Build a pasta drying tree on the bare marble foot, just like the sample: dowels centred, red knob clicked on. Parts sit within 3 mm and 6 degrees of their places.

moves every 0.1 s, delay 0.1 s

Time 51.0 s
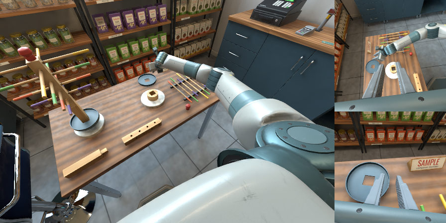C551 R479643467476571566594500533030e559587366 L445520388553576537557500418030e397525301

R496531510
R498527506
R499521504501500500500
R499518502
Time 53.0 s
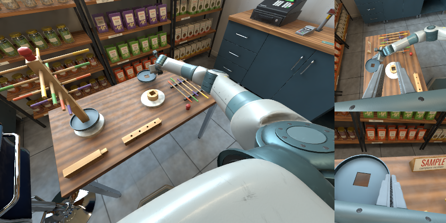C551 R479647469475571566593500536002e555589365 L445520388553576537557500418030e398525301

R521452452500491503500
R521455447500490502500
R519461443500489501500
R516468438499488500500
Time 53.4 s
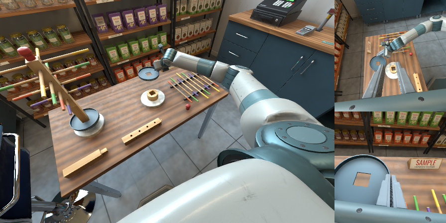C551 R486630453467569564589501545002e577583364 L445520388553576537557500418030e397525301

R512484433499487499500
R509499432498488498500e538494486
R504517440499489498500e527502487
R501527454499492498500e515507490
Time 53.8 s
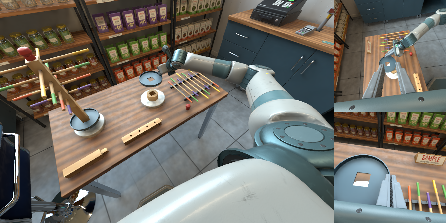C551 R490626432459570559582500557002e594580359 L445520388553576537557500418030e397525301

R500534471
R499530486
R500521494499499500500
hold
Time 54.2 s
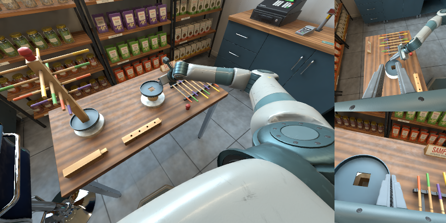C551 R490637423458571556579499561002e598583356 L445520388553576537557500418030e397525301

hold
hold
hold
R500500499
R500501500501501500500
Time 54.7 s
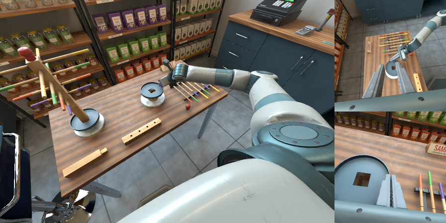C551 R490638422457572555579500562002e598584356 L445520388553576537557500418030e397525301

R500502500501502499500
R500503499501502499500
R499505498
R499508498
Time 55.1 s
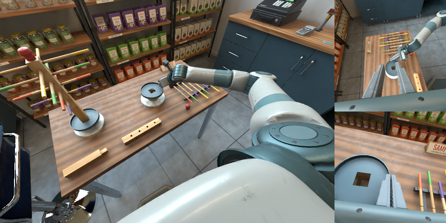C551 R490639423459572556580498560002e598585355 L445520388553576537557500418030e397525301

R500509498
R500509499
R500506499
hold
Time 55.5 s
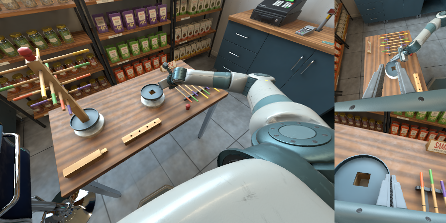C551 R490643423459572557580498560002e597587355 L445520388553576537557500418030e397525301

hold
hold
R500499498500500500519
hold
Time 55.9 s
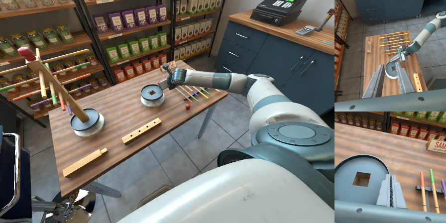C551 R490644423459571557580498560007e597587355 L445520388553576537557500418030e397525301

hold
R500499499
R502493496
R507481490
R509470483500499500500
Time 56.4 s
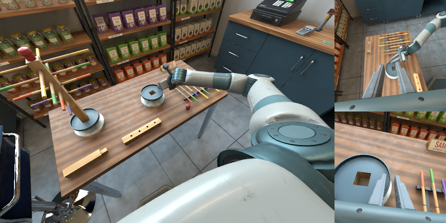C551 R491642422459572557580498560021e598587355 L445520388553576537557500418030e397525301

R508465477500497500500
R498468469499492500500e511481501
R483473460497487499500
R467480451495482499529
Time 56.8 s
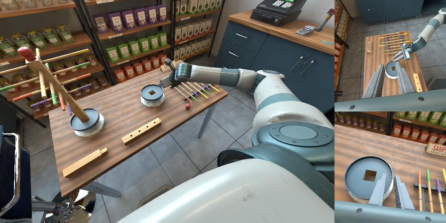C551 R492632414456572554577499564021e603582354 L445520388553576537557500418030e397525301

R455487445494478499500
R449494443493476499500
R447498443494476499500e469503514
R447500443495476499500e466503515
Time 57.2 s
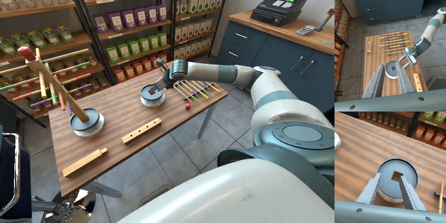C551 R477628396446575537559503581050e599580357 L445520388553576537557500418030e397525301

R448501442496476500500e464504514
R449502441496476500500e462505513
R450502441497476501500
R451502440498476501500
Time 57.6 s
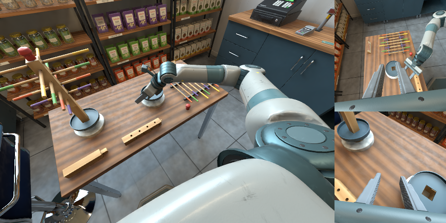C551 R459629377439577517534506594050e587581362 L445520388553576537557500418030e397525301

R453502440498475502500
R454502439499475502500
R455501438500475502500e454508506
R456502436501476503500e453507505
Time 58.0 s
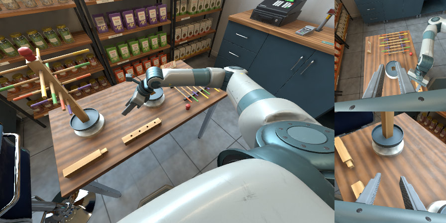C551 R443630357435576497505508600050e573585365 L445520388553576537557500418030e397525301

R457502436501476503500e451508503
R459502436501476503500e450510500
R460501436502476504500e448511497
R461503435502476504500e448510495
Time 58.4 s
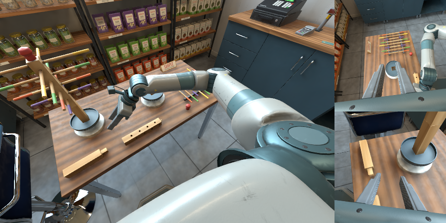C551 R429631336436574480477507597050e557587366 L445520388553576537557500418030e398525301

R462507435502476505500e448511492
R465511440502478505500
R468518447502480504500
R474521459502484503500
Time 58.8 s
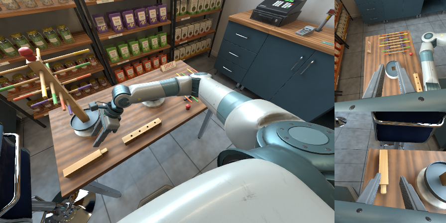C551 R415635313441571463449502586050e535592363 L445520388553576537557500418030e398525301

R482523473501490502500
R490519485
L501499498
hold
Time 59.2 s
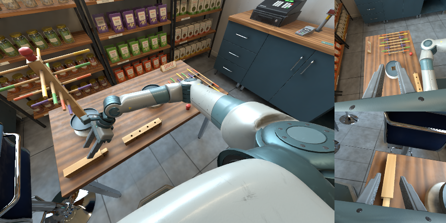C551 R410642306443571458441500581050e529596360 L445520388553576537557500418030e398525301

R500500499
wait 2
R500499499
R499501498
R496511496
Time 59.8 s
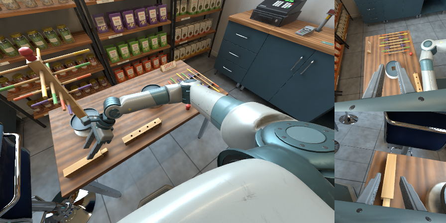C551 R409643306443571458441500581050e529597359 L445520388553576537557500418030e397526301

R492523493501499500500
R491533492
R492536493
R494533494
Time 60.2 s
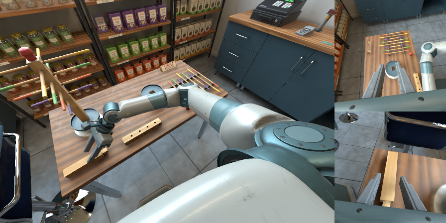C551 R407650304443571458440500580050e527600357 L445520388553576537557500418030e398526301

R497528495
R498517497
R499508499
hold
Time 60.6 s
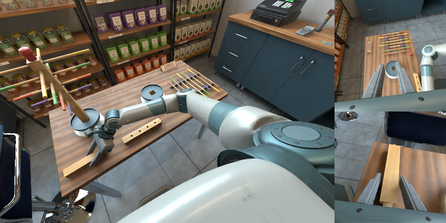C551 R405660303443571458440500580050e525606353 L445520388553576537557500418030e397526301

hold
R501499499500500500460
R501499499500500500460
R501499499500500500460
R500499499500500500490
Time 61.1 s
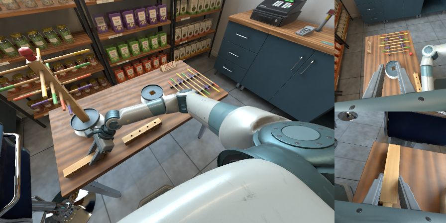C551 R405660303443571458440500580035e525606353 L445520388553576537557500418030e398526301

R500497499500500500490
R500485499500500500490
R500472499
R501463500502499500500
R504462502504497500500e495474514
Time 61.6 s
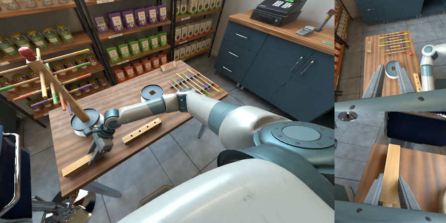C551 R405656303443571458441500580035e525604354 L445520388553576537557500418030e398526301

R509462510509493500500
R516461519513490501500
R523463529516487501500
R530467537518486502500
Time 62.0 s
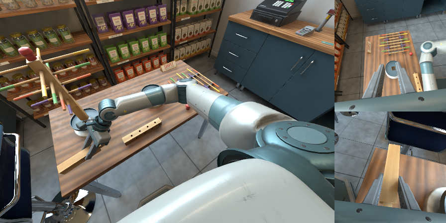C551 R408643306446575461436493576035e524594360 L445520388553576537557500418030e398525301

R534472543519485502500
R537475547519485502500
R539478550519485502500
R540481552519485502500
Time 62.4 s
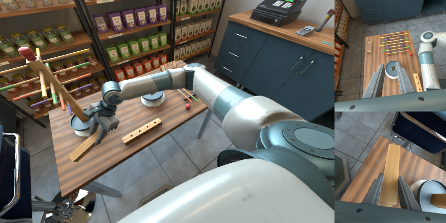C551 R418633320450581470424476561035e533581367 L445520388553576537557500418030e398525301

R541484553519486501500
R541485553519486501500e539471509
R540486554519486500500
R540486555520486500500
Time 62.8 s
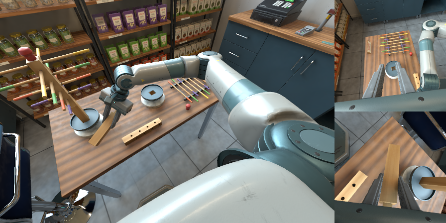C551 R432627338453586480416463540035e546570371 L445520388553576537557500418030e397525301

R539486554520486499500
R538486553521487498500
R537486552521487498500
R535486552521488498500
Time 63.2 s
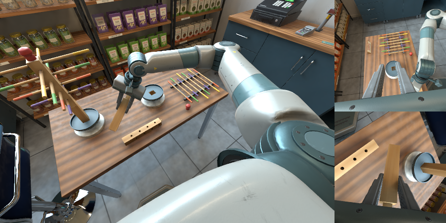C551 R445623357455589493411457516035e560562372 L445520388553576537557500418030e397525301

R534485551520488497500
R532485549521488497500e526482497
R530484547521488496500
R528483546521489496500
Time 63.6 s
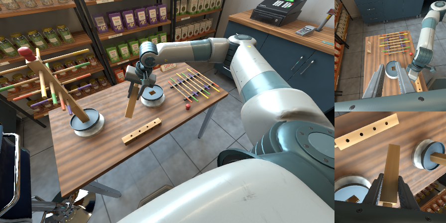C551 R457619375458590509409458492035e571556371 L445520388553576537557500418030e397525301

R526482544521489496500
R524482542521489496500
R522482540522489496500
R520483538522490496500
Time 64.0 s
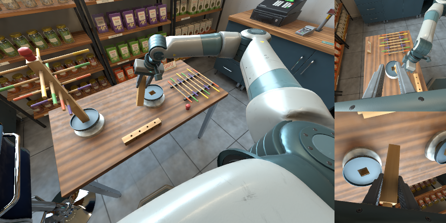C551 R467613390460588525410467470035e579552370 L445520388553576537557500418030e397526301

R517484534522490496500
R515485532522490496500
R511489528521490496500
R509495524521490496500
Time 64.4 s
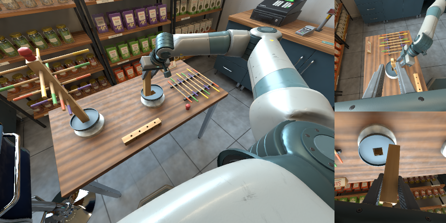C551 R473609403460581542414482452035e585550368 L445520388553576537557500418030e397526301

R506503516518491496500
R503510510514492497500
R501517504509495499500e502509499
R500521501e498510500
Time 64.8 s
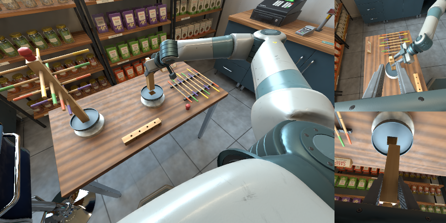C551 R476609410458573554419497441035e588552366 L445520388553576537557500418030e397526301

R500516499e499509500
R500508498500500500500
hold
hold
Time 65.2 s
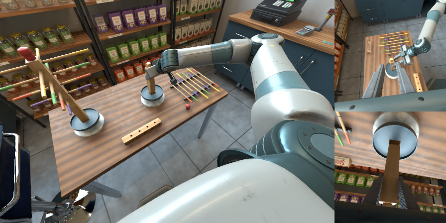C551 R476615411457570556421500439035e589554366 L445520388553576537557500418030e397525301

R500501497
R500504497
R501508497
R500511498
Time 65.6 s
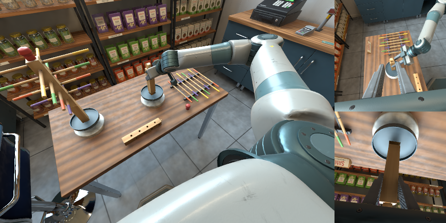C551 R476616411457571556421500439035e589555366 L445520388553576537557500418030e397525301

R500513498
R500515498
R500518498
R500521498
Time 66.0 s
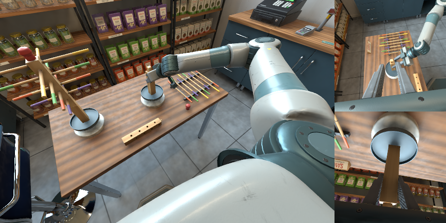C551 R476621411457571556421500439035e589557366 L445520388553576537557500418030e397525301

R499523498
R499520498501499499500
R500513497
R500506498
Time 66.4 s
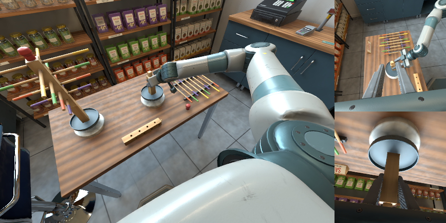C551 R476629410457571556421501439035e588562366 L445520388553576537557500418030e397525301

hold
hold
hold
R500500499500500500518
hold
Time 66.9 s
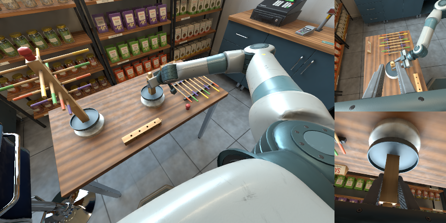C551 R476629410457570556421501438035e588563366 L445520388553576537557500418030e397525301

hold
hold
R500496497
R505486491
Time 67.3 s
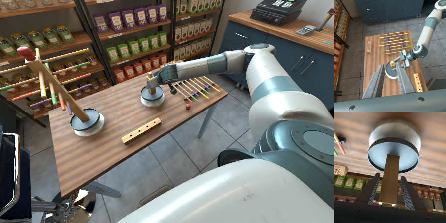C551 R476630411457570556421501439053e588563366 L445520388553576537557500418030e397525301

R510476485
R514469481499501500500
R514468479498502500500
R512474480494505501500
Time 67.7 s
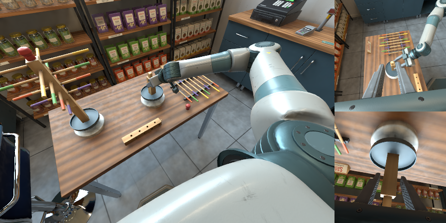C551 R479624407457570556421501439053e591560365 L445520388553576537557500418030e397525301

R510480480489508502500
R507490479485511504500e502489500
R504496479482513505500
R501503478481514506500
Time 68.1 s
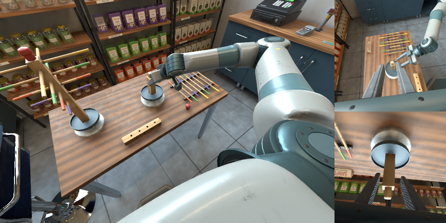C551 R483617400459575552416493445053e594556364 L445520388553576537557500418030e397525301

R499508478481514506500
R497511478481514505500
R496511478481514505496
R496512478481514505500
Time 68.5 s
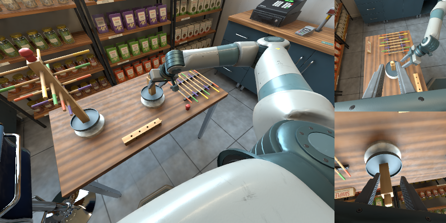C551 R483620393461583541410476464053e593556364 L445521388553576537557500418030e397526301

R496512478480513505500
R496512478480513505500
R496511478480514505500
R495510477481514504500
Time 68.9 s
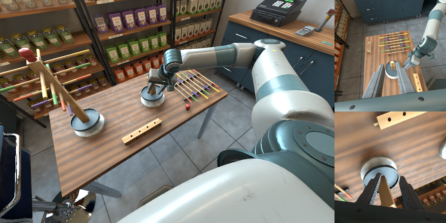C551 R482624386462588527408465486049e592558365 L445521388553576537557500418030e397526301

R495509477481514504500
R496508476480513503500
R496507476480513503500
R496506476480513503500e500506500
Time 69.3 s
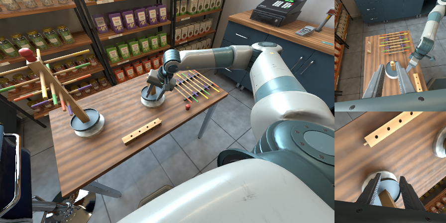C551 R480628379461591513409460510049e591561365 L445521388553576537557500418030e397526301

R496506476480514503500e500505500
R497505476480513503500
R497503476480513503500
R497502476479513503500
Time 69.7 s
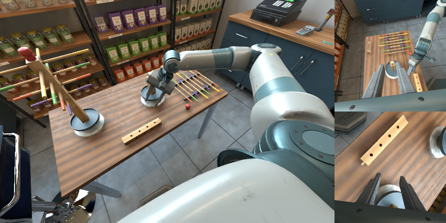C551 R479630371458591498414461534049e591562365 L445520388553576537557500418030e397525301

R497502476479513502500
R498503475479513502500
R497502475479512502500
R497503475479512502500
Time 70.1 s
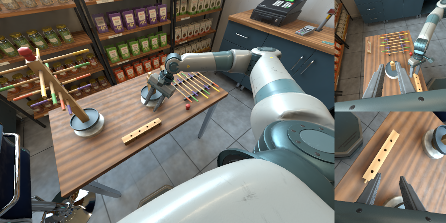C551 R478631363454587483422470555049e593565364 L445520388553576537557500418030e397525301

R496503476479512502500
R495507476479513502500
R493509476480513502500
R491515478481511502500
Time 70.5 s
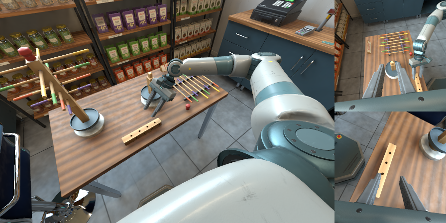C551 R477632356449580469432484572049e595569362 L445520388553576537557500418030e397525301

R490519480484510501500
R489521485489507501500
R490520488494504501500
R493513493
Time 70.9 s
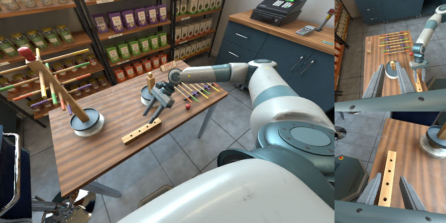C551 R473638349443572460442499581049e594576360 L445520388553576537557500418030e397525301

R497507496
hold
hold
hold
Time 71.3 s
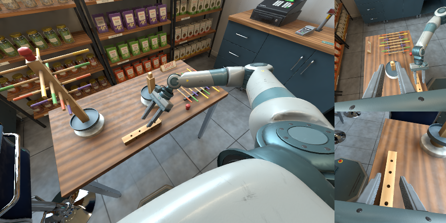C551 R472642348442571459443500582049e593578360 L445520388553576537557500418030e397525301

R495511496
R491523493e487510502
R489534491
R491536492500501499500
R494534494
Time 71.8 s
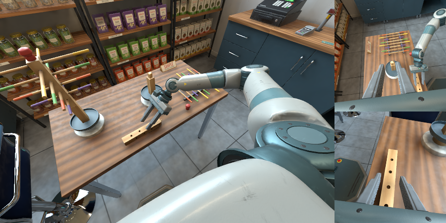C551 R470649346442571459443500582049e590581361 L445520388553576537557500418030e397525301

R496528495
R498518497
hold
hold
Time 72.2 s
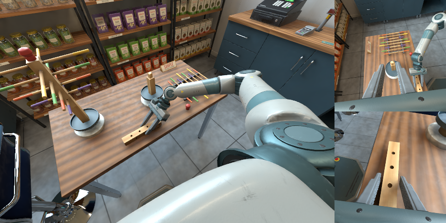C551 R468659345442571460443501582049e587587360 L445520388553576537557500418030e397525301

hold
hold
R500499499500500500460
R500499499500500500460
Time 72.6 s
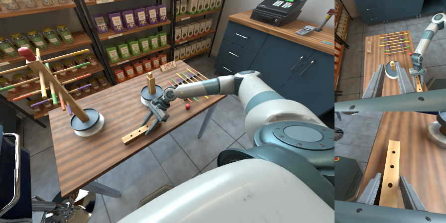C551 R468660345442571460443500582047e587587360 L445520388553576537557500418030e397525301

R500499499500500500465
hold
R499492499
R499479499
R499467499501499500500
R500462499503498500500
